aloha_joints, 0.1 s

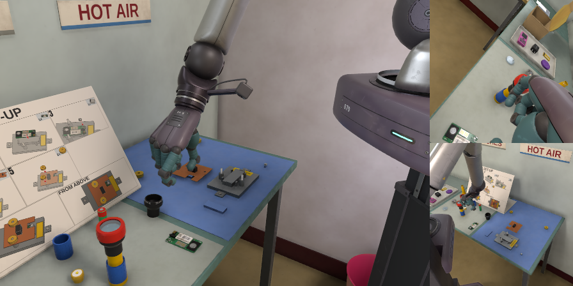R joints 59 52 22 113 -132 -26 43, 409 -149 944, -1 -1 -100, 68 73 -2, 30, tips 16 16 107, 16 78 107, 6 43 75, -10 40 66, -21 39 59. Torso joints 841. Base. Camera 489 396 1273, -23 -88 -42, -97 25 2
[1.029, 0.902, 0.382, 1.978, -2.303, -0.456, 0.749, 0.31, 0.016, 0.016, 0.107, 0.016, 0.078, 0.107, 0.006, 0.043, 0.075, -0.010, 0.040, 0.066, -0.021, 0.039, 0.059, 0.841, 0.000, 0.000, 0.000]

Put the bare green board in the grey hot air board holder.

[1.032, 0.907, 0.385, 1.977, -2.305, -0.452, 0.749, 0.31, 0.016, 0.016, 0.107, 0.015, 0.078, 0.107, 0.006, 0.043, 0.075, -0.009, 0.040, 0.066, -0.021, 0.039, 0.060, 0.816, 0.000, 0.000, 0.000]
